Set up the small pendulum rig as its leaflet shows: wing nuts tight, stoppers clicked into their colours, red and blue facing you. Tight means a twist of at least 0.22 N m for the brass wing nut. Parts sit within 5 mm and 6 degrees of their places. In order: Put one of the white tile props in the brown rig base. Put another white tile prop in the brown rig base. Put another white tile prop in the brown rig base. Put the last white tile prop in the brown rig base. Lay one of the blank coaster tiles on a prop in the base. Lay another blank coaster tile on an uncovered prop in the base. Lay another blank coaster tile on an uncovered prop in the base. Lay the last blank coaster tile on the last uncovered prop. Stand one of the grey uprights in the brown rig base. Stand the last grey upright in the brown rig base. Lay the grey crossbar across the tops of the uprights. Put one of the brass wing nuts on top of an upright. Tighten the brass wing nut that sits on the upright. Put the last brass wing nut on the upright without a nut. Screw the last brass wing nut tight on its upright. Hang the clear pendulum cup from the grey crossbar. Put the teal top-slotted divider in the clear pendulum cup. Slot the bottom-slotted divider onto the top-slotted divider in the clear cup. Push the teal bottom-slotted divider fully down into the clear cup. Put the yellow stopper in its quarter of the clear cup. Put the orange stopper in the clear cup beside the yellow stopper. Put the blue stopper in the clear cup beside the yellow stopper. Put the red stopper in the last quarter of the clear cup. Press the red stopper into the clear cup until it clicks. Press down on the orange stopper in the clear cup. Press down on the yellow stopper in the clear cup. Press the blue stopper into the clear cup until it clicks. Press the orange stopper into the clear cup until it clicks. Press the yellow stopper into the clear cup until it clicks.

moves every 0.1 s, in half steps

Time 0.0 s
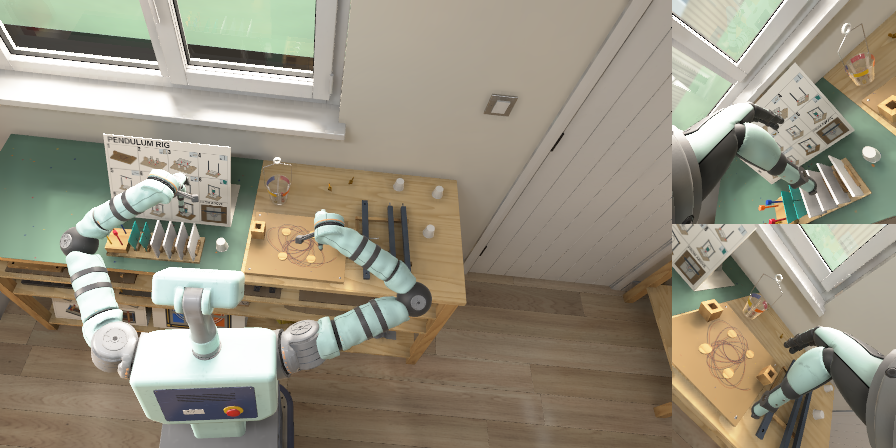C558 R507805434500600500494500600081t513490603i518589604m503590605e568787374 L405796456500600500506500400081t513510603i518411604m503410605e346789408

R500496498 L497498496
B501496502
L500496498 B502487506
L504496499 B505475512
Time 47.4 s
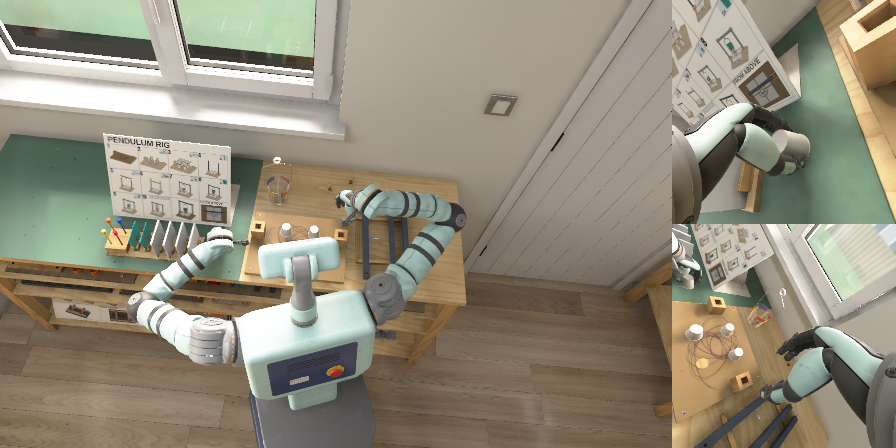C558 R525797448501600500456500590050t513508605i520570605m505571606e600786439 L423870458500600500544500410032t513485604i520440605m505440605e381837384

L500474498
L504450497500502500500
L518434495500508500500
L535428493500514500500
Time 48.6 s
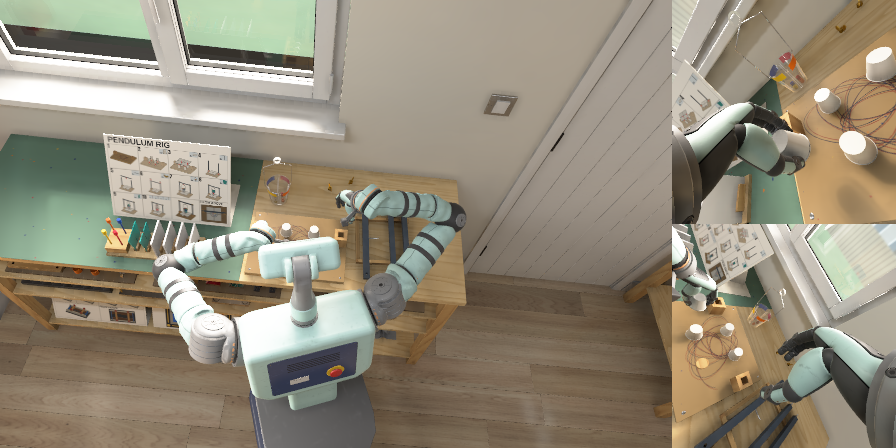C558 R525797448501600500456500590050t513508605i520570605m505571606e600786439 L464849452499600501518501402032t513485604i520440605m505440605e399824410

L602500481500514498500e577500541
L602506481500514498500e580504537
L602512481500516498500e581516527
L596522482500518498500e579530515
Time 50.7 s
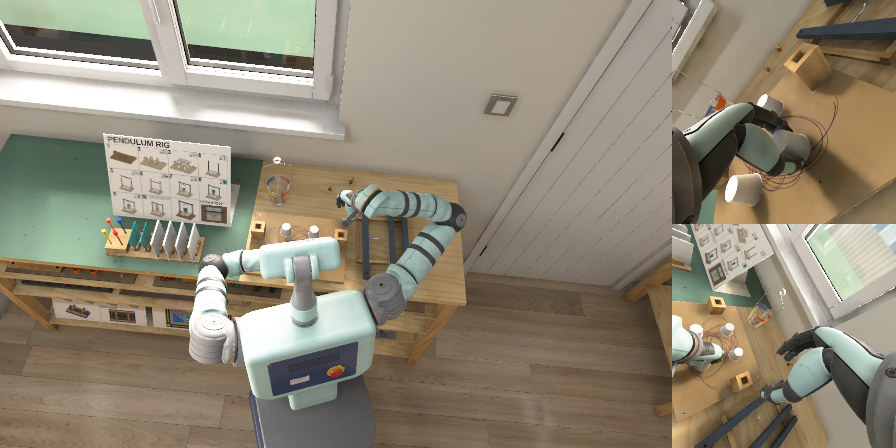C558 R525797448501600500456500590050t513508605i520570605m505571606e600786439 L501866447500600500493500400032t513485604i520440605m505440605e426837416

Lt500501500i500499500m500499500
Lt500501500i500498500m500498500
Lt500502500i500497500m500497500
Lt500503500i500497500m500497500
Lt500506500i500492500m500492500
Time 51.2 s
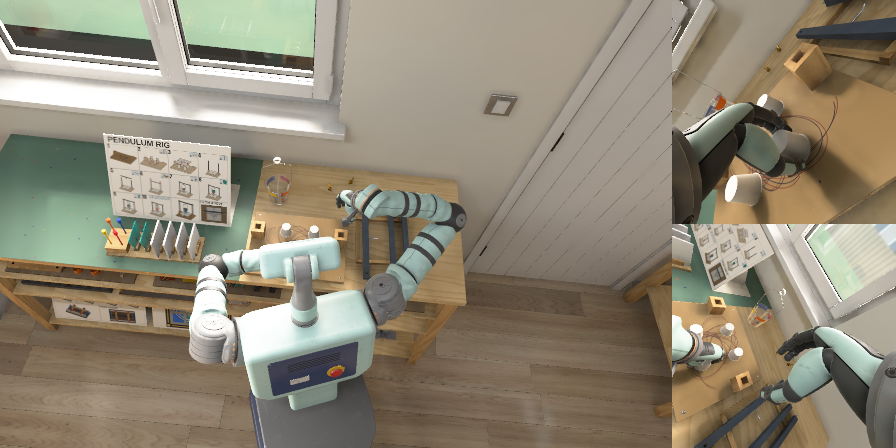C558 R525797448501600500456500590050t513508605i520570605m505571606e600786439 L501866447500600500493500400038t513488604i520437605m505437605e426837416

Lt500504500
hold
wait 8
L498498498
hold
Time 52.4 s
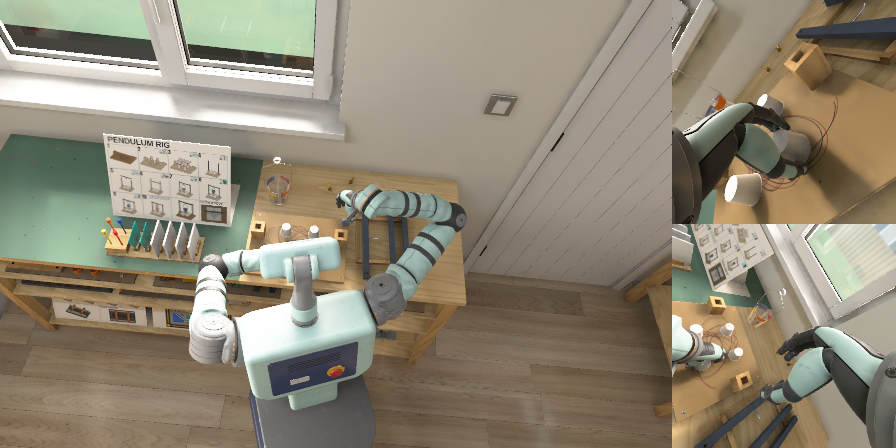C558 R525797448501600500456500590050t513508605i520570605m505571606e600786439 L501866447500600500493500400049t513492604i520430605m505430605e426837416

hold
hold
L497466496500502500500
L498438498500504500500t500496500i500503500m500503500
L496428503502514502500t500490500i500509500m500508500
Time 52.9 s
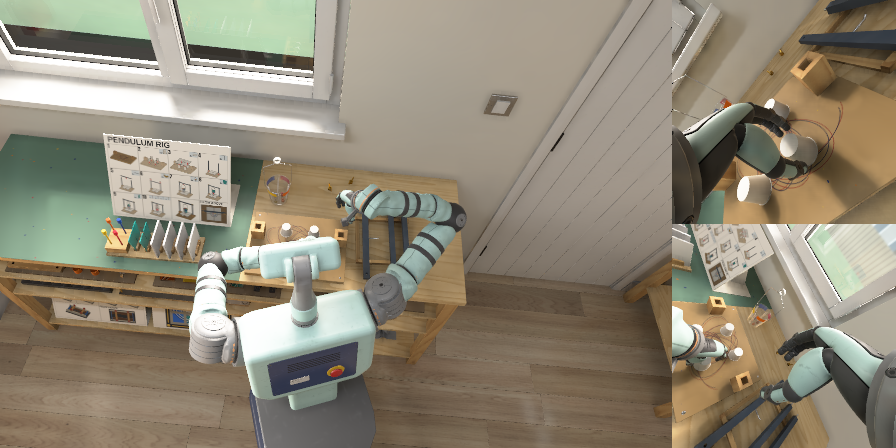C558 R525797448501600500456500590050t513508605i520570605m505571606e600786439 L501860447500600500492500400048t513491604i520431605m505430605e426833418

L491428507503526506500t500487500i500512500m500512500
L479430511503532506500t500489500i500512500m500512500
L469436511503534506500t500497500i499502500m500502500
L456440506503534508500t501484496i499508498m500507497e457486494
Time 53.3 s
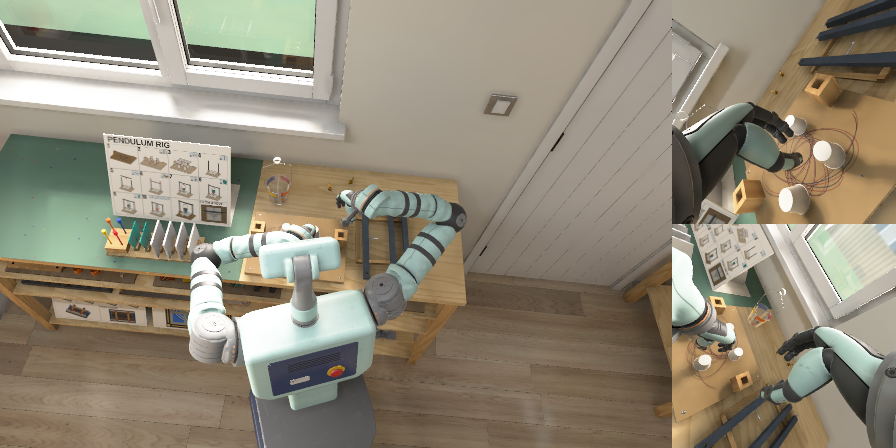C558 R525797448501600500456500590050t513508605i520570605m505571606e600786439 L497845450496600503470502405024t513479604i520443605m505442605e421825420

L444444504503534508500t500498500i500503500m500503500
L434450502503534506500t500493498i500504499m500504499
L425452501505536505500t502482493i499510497m499510497
L417458498505536505500t499500500i499500500m500501500
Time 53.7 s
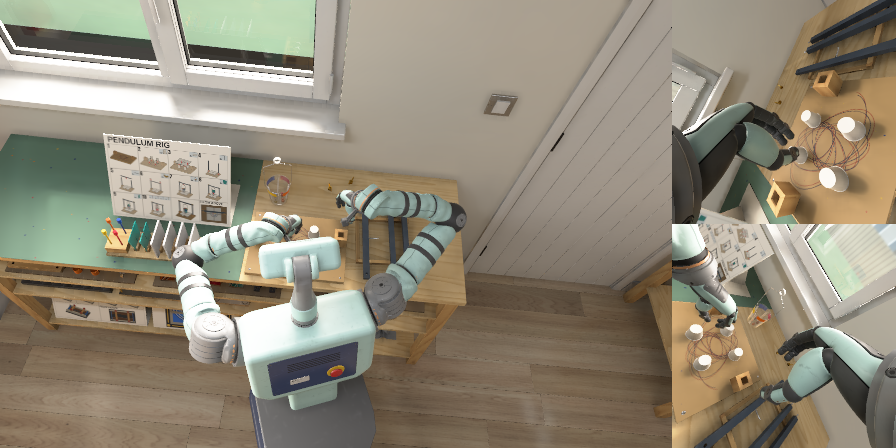C558 R525797448501600500456500590050t513508605i520570605m505571606e600786439 L483834451493599508445503416005t514467602i520450604m505449603e407823415

L410464495503534506500t500493498i499504499m500504499e433510459
L404468494503534506500t498512504i501494502m500495502e436514453
L400474492505532505500t499510503m500496502e438514446
L400482490505532505500e441516444
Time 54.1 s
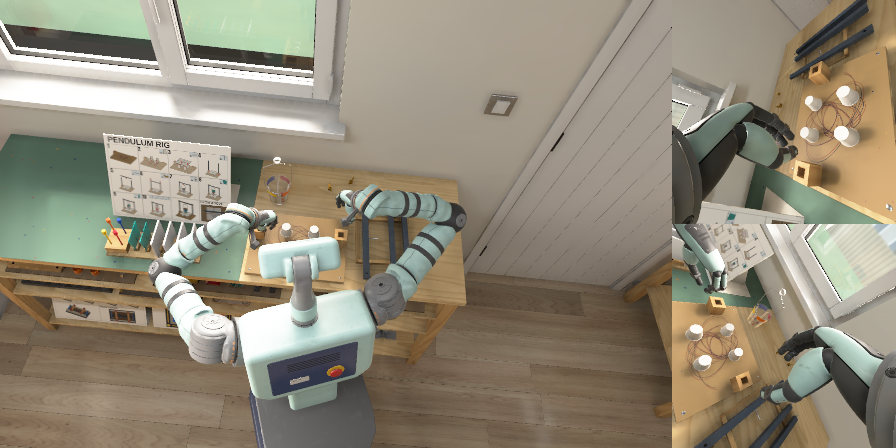C558 R525797448501600500456500590050t513508605i520570605m505571606e600786439 L462827450492599514425503434011t513471603i520448605m505447604e393826405

L397488489503532506500e447518443
L397492489503530504500e455518442
L399498487505530503500e461518441
L399506485505532505500e467518442
